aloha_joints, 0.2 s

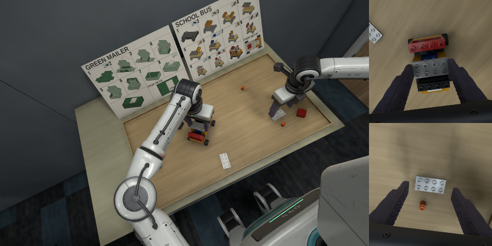R joints 108 64 -108 114 -84 85 52, 411 -301 62, 0 0 -100, -7 -100 0, 78. L joints 108 10 -106 70 111 -84 5, 525 32 116, 1 -1 -100, 79 62 0, 63. Torso joints 282. Base. Camera 240 125 811, 42 -7 -90, -50 -85 -17
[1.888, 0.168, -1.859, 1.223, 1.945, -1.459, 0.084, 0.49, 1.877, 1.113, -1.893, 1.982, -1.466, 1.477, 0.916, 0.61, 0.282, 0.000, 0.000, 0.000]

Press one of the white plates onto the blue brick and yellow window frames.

[1.875, 0.167, -1.865, 1.222, 1.942, -1.454, 0.081, 0.41, 1.822, 1.107, -1.912, 1.979, -1.514, 1.423, 0.921, 0.61, 0.281, 0.000, 0.000, 0.000]
